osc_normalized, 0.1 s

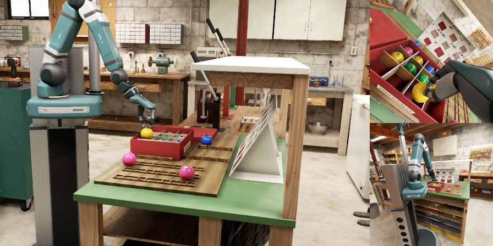R 227 394 968, 2 3 -100, 42 91 3, 1, tips 15 34 125, 16 57 126, 7 44 67. Base. Camera 1797 217 1308, -96 21 -20, 21 98 3

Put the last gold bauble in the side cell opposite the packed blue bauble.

[-0.001, 0.000, -0.076, 0.000, 0.000, 0.000, 1.00, -0.006, 0.003, -0.003, 0.000, 0.000, 0.000, 0.000, 0.000, 0.000, 0.000, 0.000, 0.000]
